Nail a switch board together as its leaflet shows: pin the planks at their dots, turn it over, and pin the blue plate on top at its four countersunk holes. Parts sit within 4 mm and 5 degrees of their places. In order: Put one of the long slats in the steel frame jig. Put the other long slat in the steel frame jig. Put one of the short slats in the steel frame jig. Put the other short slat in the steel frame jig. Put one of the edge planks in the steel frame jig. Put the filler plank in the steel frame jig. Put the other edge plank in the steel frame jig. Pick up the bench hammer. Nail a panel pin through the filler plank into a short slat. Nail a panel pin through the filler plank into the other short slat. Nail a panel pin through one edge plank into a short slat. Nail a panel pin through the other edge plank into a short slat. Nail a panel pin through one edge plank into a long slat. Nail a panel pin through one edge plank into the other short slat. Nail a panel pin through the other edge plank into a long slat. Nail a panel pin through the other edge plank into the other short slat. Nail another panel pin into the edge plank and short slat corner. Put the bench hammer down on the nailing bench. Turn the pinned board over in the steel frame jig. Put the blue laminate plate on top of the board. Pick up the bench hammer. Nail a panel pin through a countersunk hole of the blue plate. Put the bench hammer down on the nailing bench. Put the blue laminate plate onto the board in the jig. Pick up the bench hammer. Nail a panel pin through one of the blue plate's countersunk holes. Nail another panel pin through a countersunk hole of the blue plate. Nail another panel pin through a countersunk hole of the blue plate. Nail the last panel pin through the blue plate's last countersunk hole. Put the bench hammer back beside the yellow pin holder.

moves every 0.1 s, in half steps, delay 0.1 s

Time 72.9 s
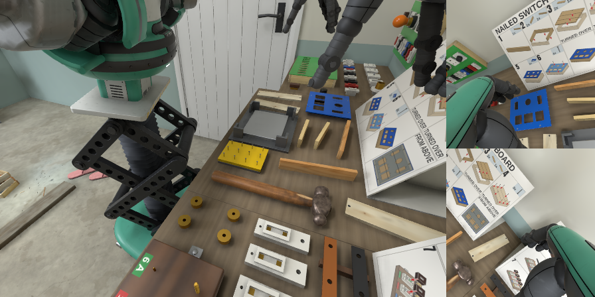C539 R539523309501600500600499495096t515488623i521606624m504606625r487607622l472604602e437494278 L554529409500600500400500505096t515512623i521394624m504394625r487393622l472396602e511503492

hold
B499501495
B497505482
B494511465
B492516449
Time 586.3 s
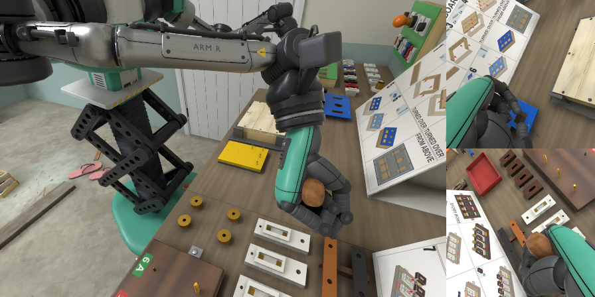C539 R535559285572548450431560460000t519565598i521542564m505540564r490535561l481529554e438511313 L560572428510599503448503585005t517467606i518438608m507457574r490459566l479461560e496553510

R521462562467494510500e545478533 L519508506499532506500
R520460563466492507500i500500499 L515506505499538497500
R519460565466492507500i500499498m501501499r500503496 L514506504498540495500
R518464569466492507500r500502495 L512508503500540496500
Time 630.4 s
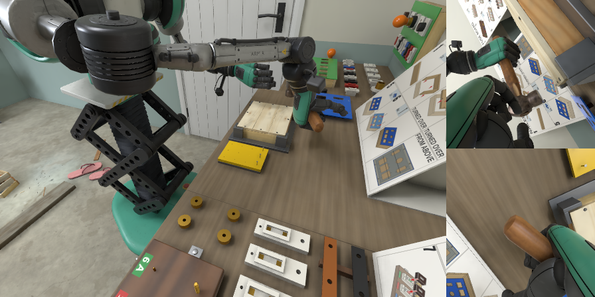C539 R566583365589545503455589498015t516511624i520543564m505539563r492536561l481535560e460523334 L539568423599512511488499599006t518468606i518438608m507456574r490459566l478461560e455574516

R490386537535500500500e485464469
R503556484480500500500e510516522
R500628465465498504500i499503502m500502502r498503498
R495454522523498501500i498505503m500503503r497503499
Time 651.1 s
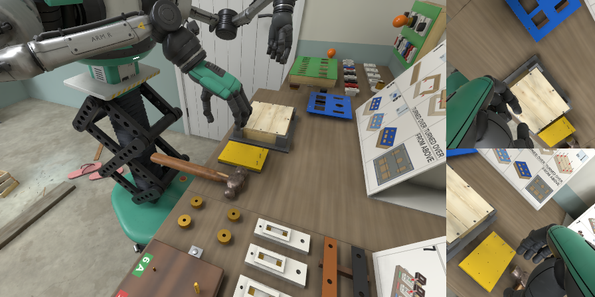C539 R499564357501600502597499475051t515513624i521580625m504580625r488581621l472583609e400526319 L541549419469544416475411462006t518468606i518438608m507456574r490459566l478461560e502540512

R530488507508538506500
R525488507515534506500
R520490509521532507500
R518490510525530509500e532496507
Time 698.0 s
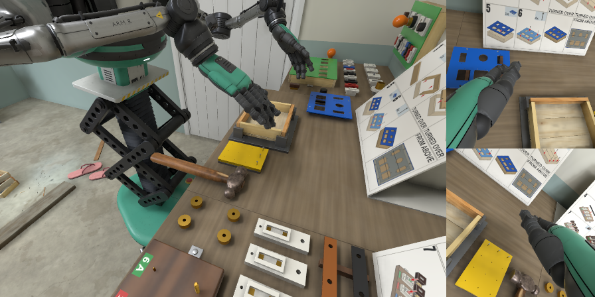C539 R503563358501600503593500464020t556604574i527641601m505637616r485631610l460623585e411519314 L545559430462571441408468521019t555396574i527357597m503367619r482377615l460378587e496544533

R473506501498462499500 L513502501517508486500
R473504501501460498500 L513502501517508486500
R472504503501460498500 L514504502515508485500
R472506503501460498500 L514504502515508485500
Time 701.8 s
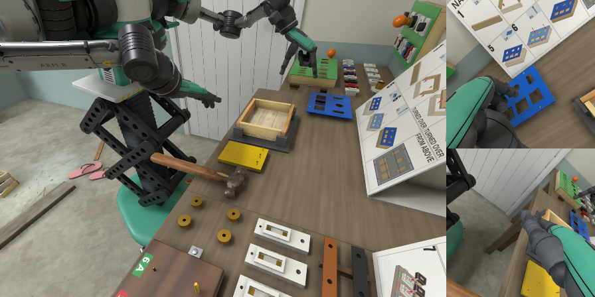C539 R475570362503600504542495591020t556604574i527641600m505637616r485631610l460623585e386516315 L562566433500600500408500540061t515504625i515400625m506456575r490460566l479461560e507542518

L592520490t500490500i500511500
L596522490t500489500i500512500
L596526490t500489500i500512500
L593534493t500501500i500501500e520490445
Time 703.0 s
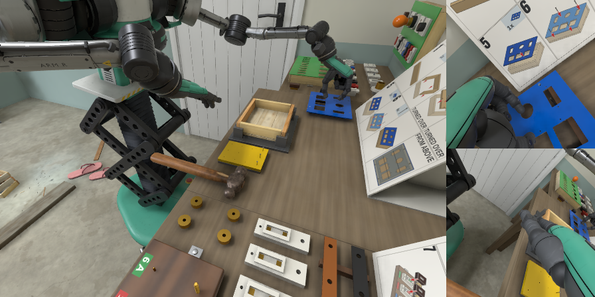C539 R475570362503600504542495591021t556604574i527642599m505637616r485631610l460623585e386516315 L596587429500600500408500540018t515477624i516432624m506456572r490460565l479461558e513544498

L500498500t500502500
hold
hold
L500514500
L499528502502500501500
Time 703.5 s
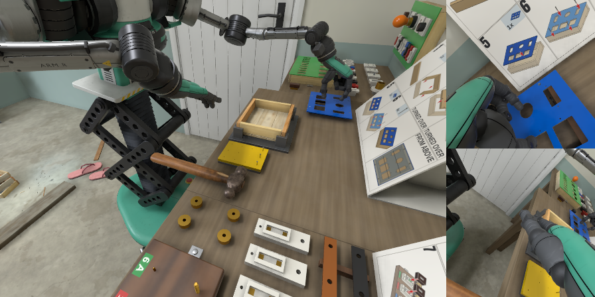C539 R475570362503600504542495591021t556604574i527642599m505637616r485631610l460623585e386516315 L596587429500600500408500540027t515482624i515424626m506456574r490460566l479461560e513544499

L499536502
L499530502
L498518499
hold
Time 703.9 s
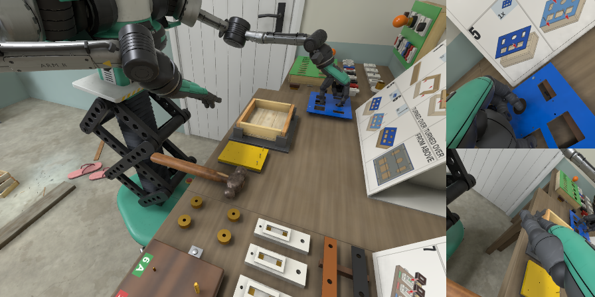C539 R475570362503600504542495591021t556604574i527642599m505637616r485631610l460623585e386516315 L596593430500600501408499540027t515482624i515424626m506456574r490460566l479461560e512546498

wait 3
Lt500497500i500503500
Lt500494500i500505500
Li500505500
Lt500496500i500505500
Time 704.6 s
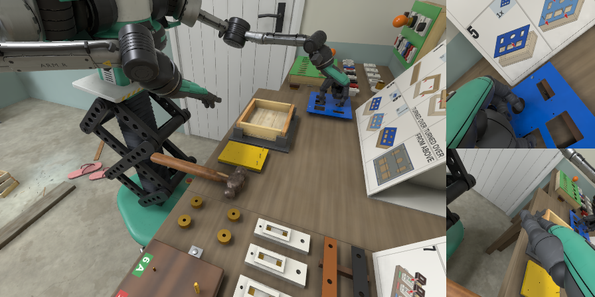C539 R475570362503600504542495591021t556604574i527642599m505637616r485631610l460623585e386516315 L596593430500600501408499540023t515480624i515427626m506456574r490460566l479461560e512546498

Lt500496500i500505500
hold
Li500504499
Lt500491498i501510497m500500497r500499498l500500498
Lt501484496i502516495r500500497
Lt501483495i502516495m500500497r500500497l501500497
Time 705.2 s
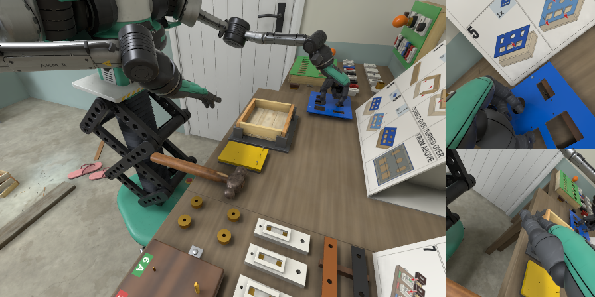C539 R475570362503600504542495591021t556604574i527642599m505637616r485631610l460623585e386516315 L596593430500600501408499540017t515476624i515432625m506456573r490460565l479461559e512546498

Lt501482495i502517495m500500497r500500497
Lm500500497r500500497l501499497
Lm500500497r500500497
Lm500500497r500500497l500500498
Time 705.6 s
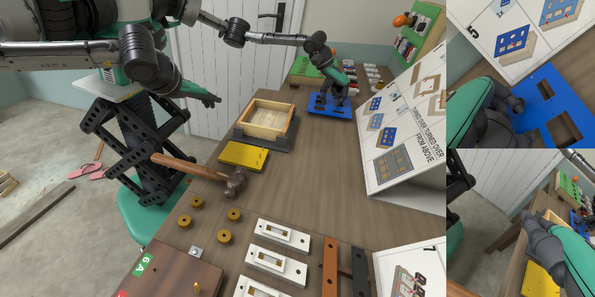C539 R475570362503600504542495591021t556604574i527642599m505637616r485631610l460623585e386516315 L596594430500600501408499540016t515475624i515432625m506456569r490460561l479460555e512546498

Lm500500497r500500497l500500498
hold
Lm500500497r500499498l500499498
hold
L500498500
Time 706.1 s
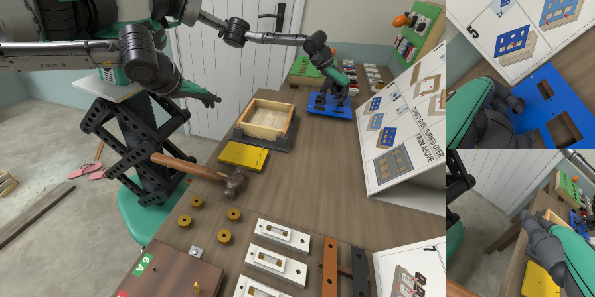C539 R475570362503600504542495591021t556604574i527642599m505637616r485631610l460623585e386516315 L596594430500600501408499540016t515475624i515432625m506456565r491460558l479460553e512546498

Lm500499499r499499499l500499499
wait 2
L500478500r500498499
L498456499
L496430498
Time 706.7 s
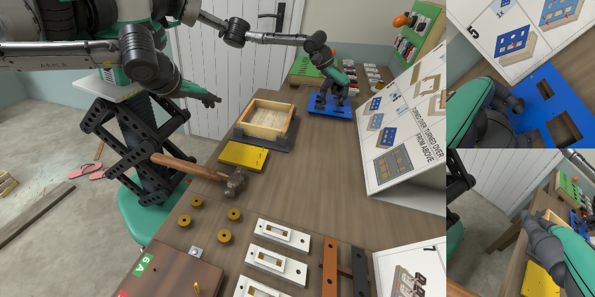C539 R475570362503600504542495591021t556604574i527642599m505637616r485631610l460623585e386516315 L596593430500600501408499540016t515475624i515432625m506455563r490458556l478458551e512546498

L489420495
L471424485
L448442473e503488514
L431468463e498498514
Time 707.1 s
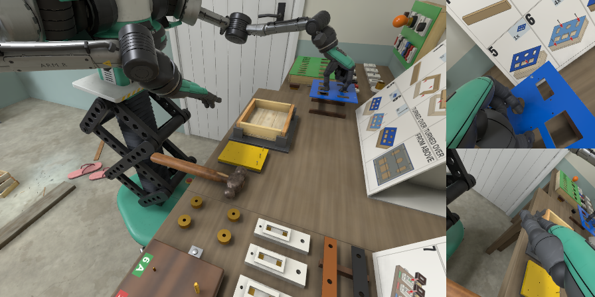C539 R475570362503600504542495591021t556604574i527642599m505637616r485631610l460623585e386516315 L593578428500600501408500540016t515475624i515432625m506455563r490457556l478458551e513542499

L424486460
L418498458
L418500458
L418498458
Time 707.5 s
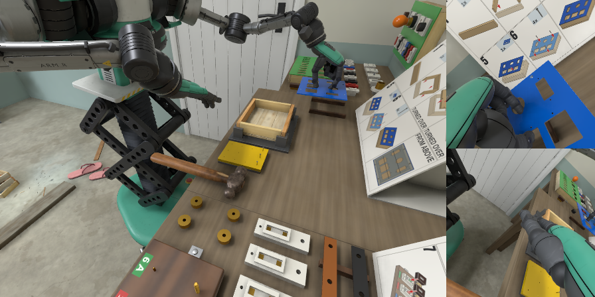C539 R475570362503600504542495591021t556604574i527642599m505637616r485631610l460623585e386516315 L579574421500600501408500539016t515475624i515432625m506455563r490457556l478458551e512543501

L418498458
L418498458
L420498458
L420498458
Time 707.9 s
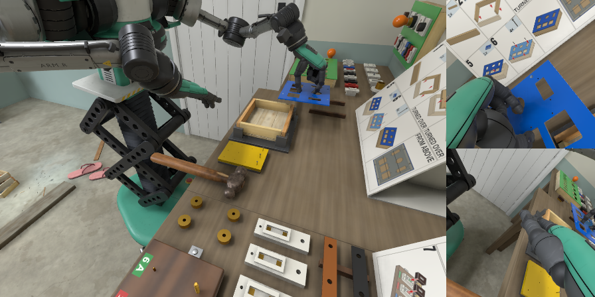C539 R475570362503600504542495591021t556604574i527642599m505637616r485631610l460623585e386516315 L562574412500600500408500539016t515475624i515432625m506455563r490457556l478458551e511546500

L418498458e500508474
L418498458
L420498458
L424504460502502501500
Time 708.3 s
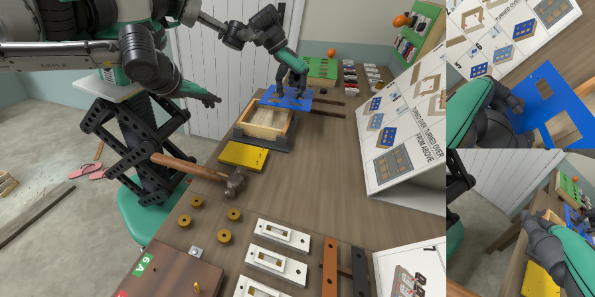C539 R475570362503600504542495591021t556604574i527642599m505637616r485631610l460623585e386516315 L546573404500600500408500539016t515475624i515432625m506455563r490457556l478458551e511548495

L430512465
L453522477
L478530490
L495522498
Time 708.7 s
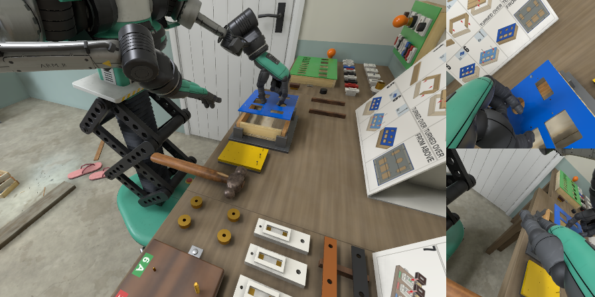C539 R475570362503600504542495591021t556604574i527642599m505637616r485631610l460623585e386516315 L532576397500600501408500540016t515475624i515432625m506455563r490457556l478458551e509552489

hold
hold
hold
L498508499508500497500
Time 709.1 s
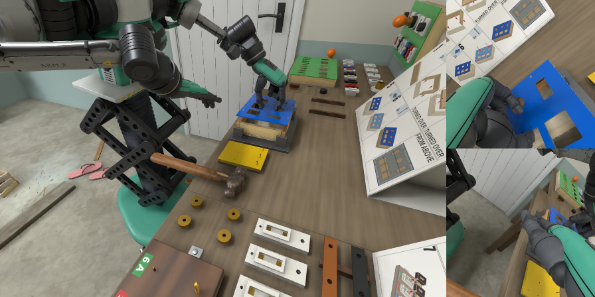C539 R475570362503600504542495591021t556604574i527642599m505637616r485631610l460623585e386516315 L531579396500600501408499540016t515475624i515432625m506455563r490457556l478458551e509553489

L499516497513498495500
L499520497511498496500
L500518500
L499512502
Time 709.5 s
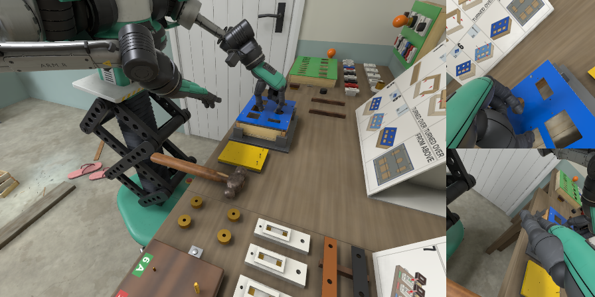C539 R475570362503600504542495591021t556604574i527642599m505637616r485631610l460623585e386516315 L531581396502600507408499539016t515475624i515432625m506455563r490457556l478458551e509553486

L499504502
hold
hold
hold
L500500500t501487497i502512497
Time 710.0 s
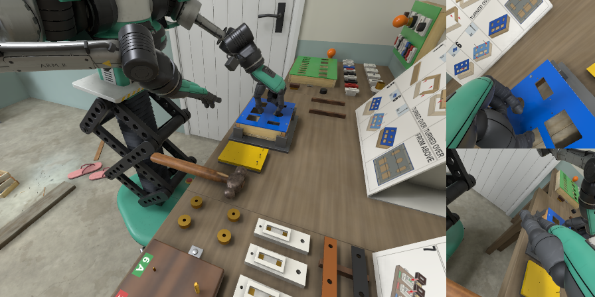C539 R475570362503600504542495591021t556604574i527642599m505637616r485631610l460623585e386516315 L531583396502600507408499539018t515476624i515431625m506455563r490457556l478458551e508553486

Lt501496499i501504499
Lt500501500i500499500
Lt500501500i500499500
Lt500502500i500498500
Lt500502500i500498500
Lt500505500i500496500m500500502r500501501l500501501
Lt500504500i500496500m500501505r500501502l500502504
Lm500500506r500502506l500501503
Lm500500506r500501504l501501505
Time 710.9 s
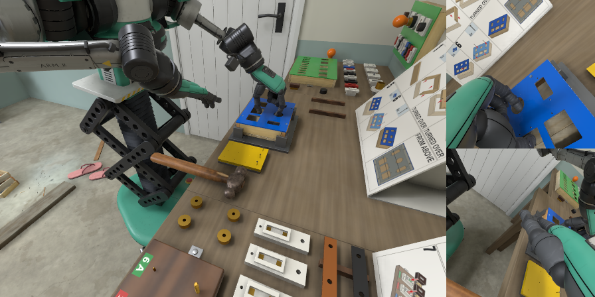C539 R475570362503600504542495591021t556604574i527642599m505637616r485631610l460623585e386516315 L531583396502600507408499539025t515481624i515426625m506456565r490458557l478460553e508553486

Lm500500506r500501506
Lr500501505l501501504
Lm500501503r500501503l500500502
Lr500500502l500500502
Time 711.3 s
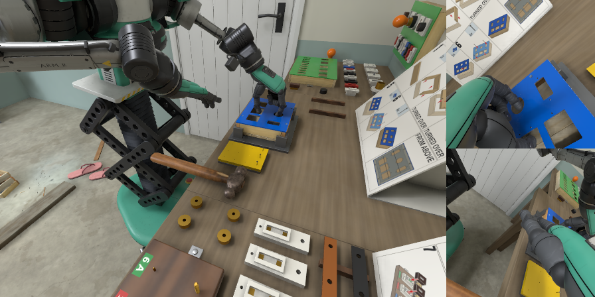C539 R475570362503600504542495591021t556604574i527642599m505637616r485631610l460623585e386516315 L531583396502600507408499539026t515482624i515425625m506456573r490459564l479461558e508553486

Lm500500501
hold
L500488500
L500470500
L508448506500502500500e513476499
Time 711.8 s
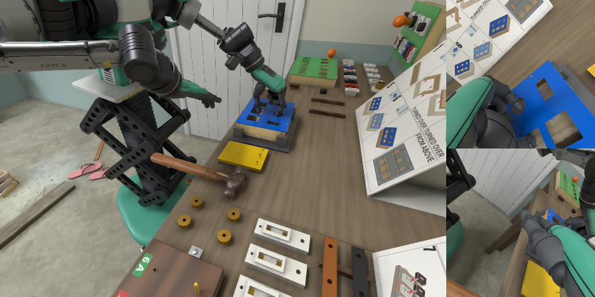C539 R475570362503600504542495591021t556604574i527642599m505637616r485631610l460623585e386516315 L531581396502600507408499539026t515482624i515425625m506456574r490459566l479461560e508553486

L522432519e519468512
L545438537498504499500
L566466555497506501500
L580492568497508503500
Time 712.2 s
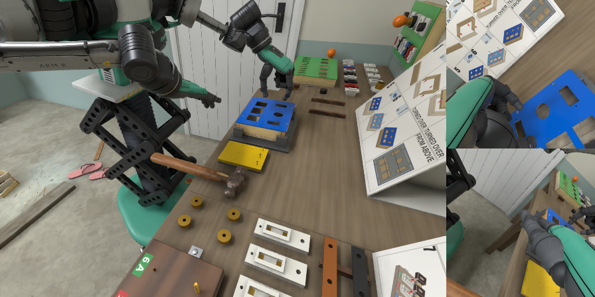C539 R475570361503600504542495591021t556604574i527642599m505637616r485631610l460623585e386516315 L537570401503600506409500541026t515482624i515425625m506456574r490459566l479461560e511548488

L586502573497510503500
L587502571495510502500
L585502570496508500500
L583502569496508500500e493480556
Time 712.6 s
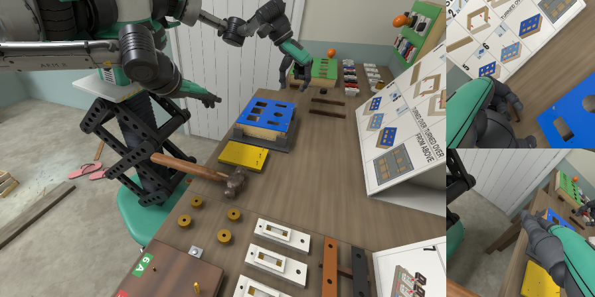C539 R475570362503600504542495591021t556604574i527642599m505637616r485631610l460623585e386516315 L555570415501600504412499547026t515482624i515425625m506456574r490459566l479461560e511546503

L585502570497508501500
L582500566497508501500
L574502561496508500500
L561500551496506500500
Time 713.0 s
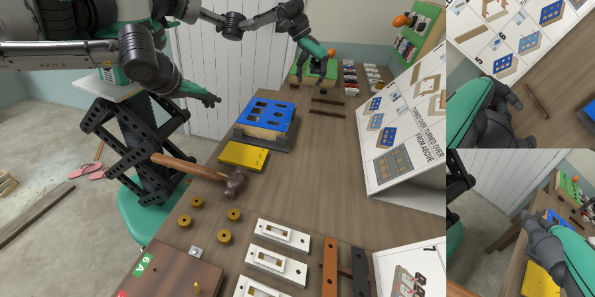C539 R475570362503600504542495591021t556604574i527642599m505637616r485631610l460623585e386516315 L571571429500600502415499552026t515482624i515425625m506456574r490459566l479461560e510542512

L546500540497504501500
L529500524
hold
hold
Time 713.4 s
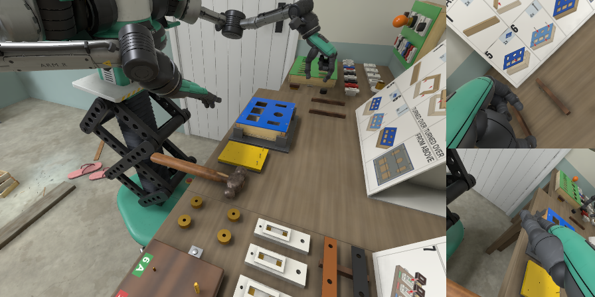C539 R475570362503600504542495591021t556604574i527642599m505637616r485631610l460623585e386516315 L580571436499600501416499555026t515482624i515425625m506456574r490459566l479461560e509541514

L498498499
hold
B500499500
B501491501
B503479502
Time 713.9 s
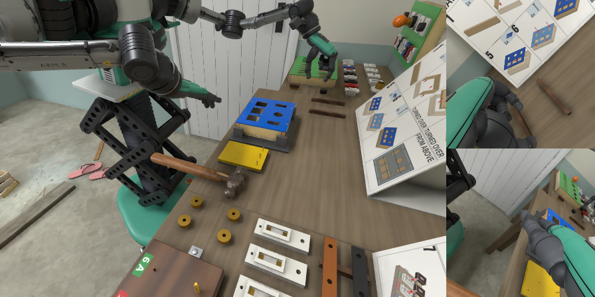C539 R475570362503600504542495591021t556604574i527642599m505637616r485631610l460623585e386516315 L580571435500600501416499555026t515482624i515425625m506456574r490459566l479461560e509541514

B504470502
B504473501
B502485501
R501496507500500500500
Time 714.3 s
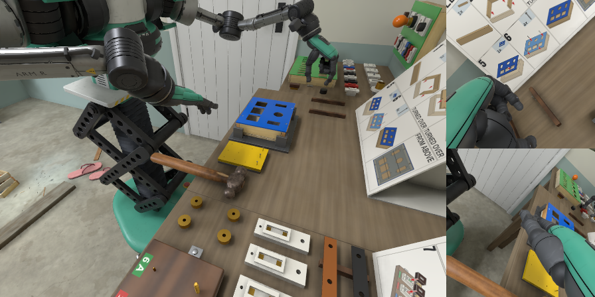C539 R472570352503600505542495591021t556604574i527642599m505637616r485631610l460623585e384516306 L577571426500600501416499554026t515482624i515425625m506456574r490459566l479461560e506541506

R504494515
hold
hold
hold
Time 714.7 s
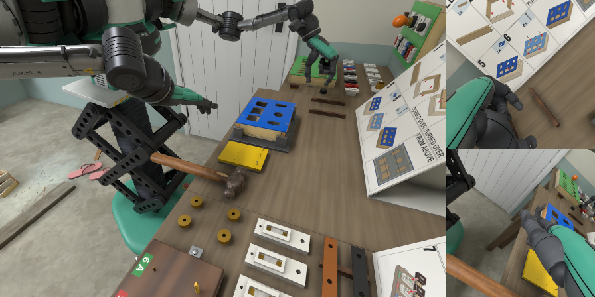C539 R473569353503600504541495591021t556604574i527642599m505637616r485631610l460623585e384516305 L577571428500600500416500554026t515482624i515425625m506456574r490459566l479461560e506541505

hold
hold
hold
hold
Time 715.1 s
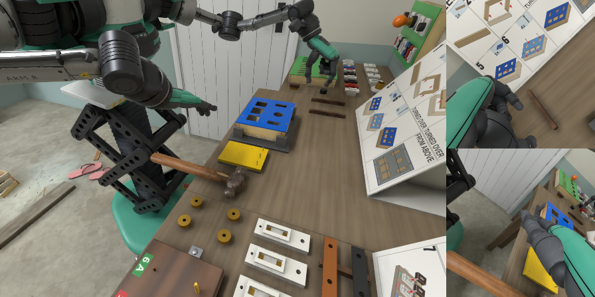C539 R472570351503600505542495591021t556604574i527642599m505637616r485631610l460623585e384516305 L577571426500600501416499554026t515482624i515425625m506456574r490459566l479461560e506541505

hold
Rt503498501i500499500
Rt518481512i498492509m500495503r500498501
Rt521453530i496483515m499485507r501492505l501498503
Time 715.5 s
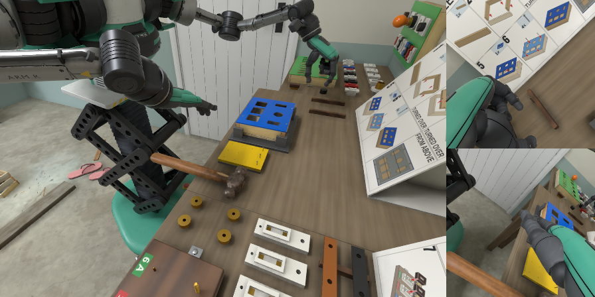C539 R472570351503600505542495591021t557603575i527641600m505637616r485631610l460623585e384516305 L577571426500600501416499554026t515482624i515425625m506456574r490459566l479461560e506541505

Rt499425543i496474518m499477508r502484509l505492509
Rt456411539i496474516m499477506r502484508l508488512
Rt446429521i498481510m500484503r501484507l509487511
Rt459458504m500492501
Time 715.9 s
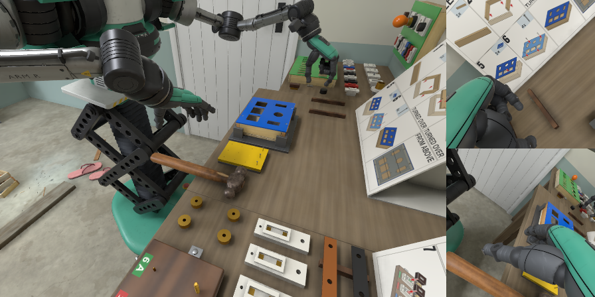C539 R472570352503600505542495591069t562531620i522615620m504614625r487616618l465616594e384516305 L577571426500600501416499554026t515482624i515425625m506456574r490459566l479461560e506541505

Rt483481497l503495504
Rt490493498l502497502
R492510503t493507500i500495501m500494499r500494500l502493504
R480528506t495511501i500489501m500489500r500489500l501490506
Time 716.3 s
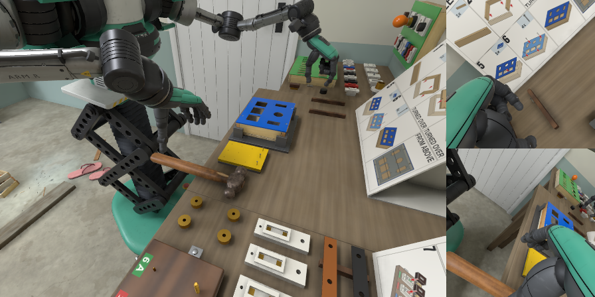C539 R472570351503600505542495591096t520488623i521606624m504606626r487607622l471606601e384516305 L577571426500600501416499554026t515482624i515425625m506456574r490459566l479461560e506541505

R467548510t498511501i500487501m500488500r500489500
R462560512t500511500i500488500m500488500r500489500
R463558510t500511500i500488500m500488500r500489500l501494503
R469544511t500511500i500489500m500488500r500489500l501492503
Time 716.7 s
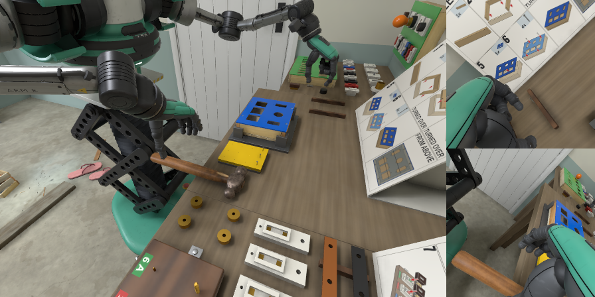C539 R467578353503600505542495591075t515502625i521591626m504593625r487594622l472597606e380516306 L577571426500600501416499554026t515482624i515425625m506456574r490459566l479461560e506541505

R480528506500502500500t500505500i500498500m500498500l501489502
Rt501516498i500493499m500496499r500494500l500491501
Rt500502500i500498500m500497500r500497500l500498500
Rt500508500i500493500m500495500l499499500
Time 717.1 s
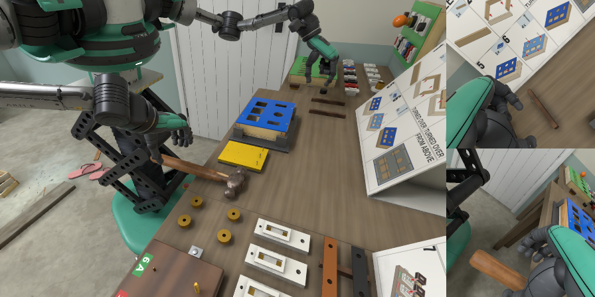C539 R462585355502600505542495590054t515514624i521582625m504584625r487583622l473584610e377516307 L577571426500600501416499554026t515482624i515425625m506456574r490459566l479461560e506541505

Rt499495500i500501500m500498500
R500504500
R500524500t500495500
R500546500503500499500
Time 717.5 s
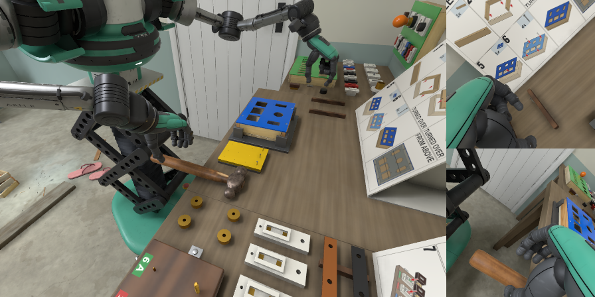C539 R463585354503600505542495590049t515515624i521579625m504580625r487581622l472583610e377516307 L577571426500600501416499554026t515482624i515425625m506456574r490459566l479461560e506541505

R501562503513500495500
R502564505522502490500
R502560510530502487500
R503550512531500485500
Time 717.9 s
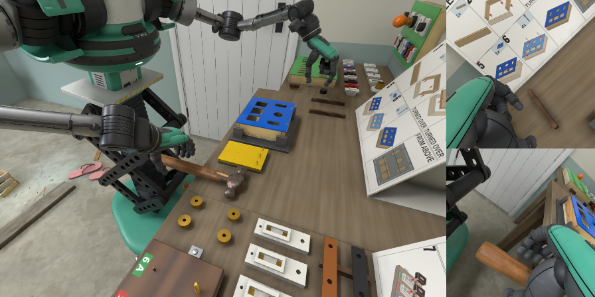C539 R463596355506599513542486590052t515513624i521580625m504580625r487581622l472583610e380519306 L577571426500600501416499554026t515482624i515425625m506456574r490459566l479461560e506541505

R506544516531500483500
R509538519529500484500
R510530517525500489500
R507520514517500492500
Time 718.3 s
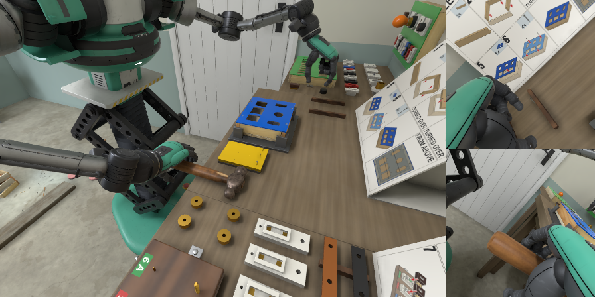C539 R465605359516593533540463584052t515513624i521580625m504580625r487581622l472583610e383524306 L577571426500600501416499554026t515482624i515425625m506456574r490459566l479461560e506541505

R503510508509500495500
R500504504503500497500
hold
hold
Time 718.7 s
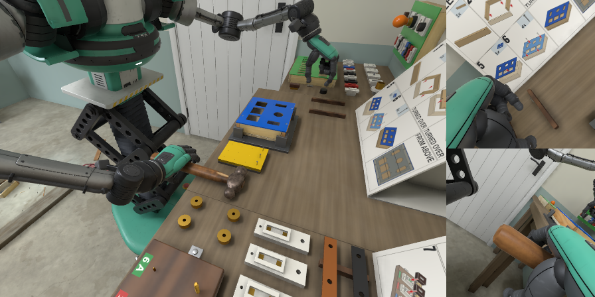C539 R466608361520589541538455581052t515513624i521580625m504580625r487581622l472583610e385527306 L577571426500600501416499554026t515482624i515425625m506456574r490459566l479461560e506541505

hold
Rt500484500i501491501m499491501r500489500l499489501
Rt501484501i502491501m499489500r498487499l499485501
Rt501485500i502485497m500485495r499485497l499486500
Rt500487498i501485497m501485495r500485496l501486499
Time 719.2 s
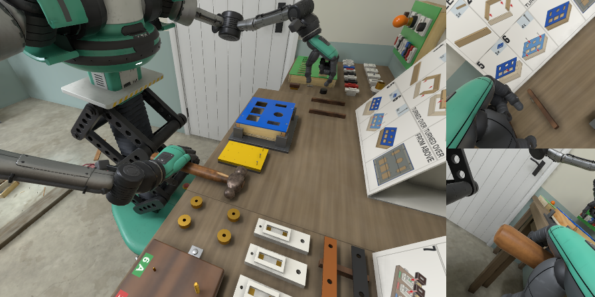C539 R466608361520589541538455581057t515501625i522574626m503573626r487573622l471574611e385527306 L577571426500600501416499554026t515482624i515425625m506456574r490459566l479461560e506541505

Ri499485496m501486494r502486495l503487498
Ri498486495m501487493r502487494l504488497
Ri498486494m501487492r502487493l505488496
Rt500499500i498487493m500488492r502488492l505489495
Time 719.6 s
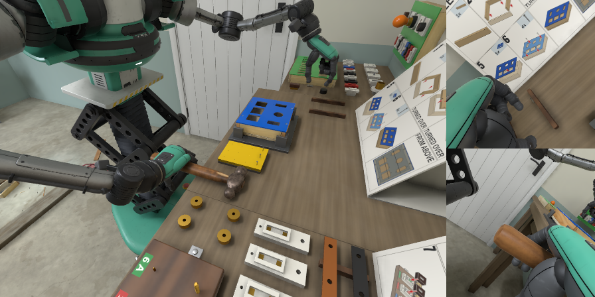C539 R466608361520589541538455581051t515489623i522555621m505555618r488555616l473557608e385527306 L577571426500600501416499554026t515482624i515425625m506456574r490459566l479461560e506541505

Ri499487492m500489491r502489492l504489494
Ri499488491m499490490r501489491l504489494
Ri499491492m499491490r501490490l504490493
Ri499494493m501491489r501491490l504491492
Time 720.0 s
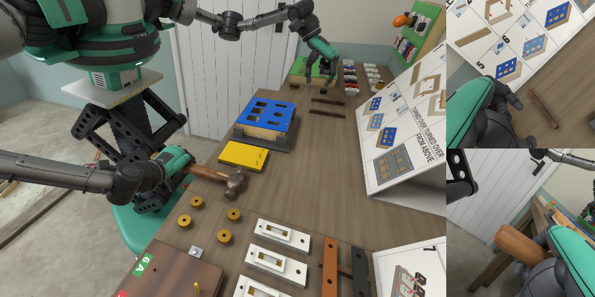C539 R466608361520589541538455581036t515488623i520538611m505540606r490540606l478542601e385527306 L577571426500600501416499554026t515482624i515425625m506456574r490459566l479461560e506541505

Ri499496495m501492489r501492489l505492492
Ri500499496m501496491r501494491l503497495
Ri500498496m500495490r501493489l504494492
Ri500499496m500497492r501494489l503495493
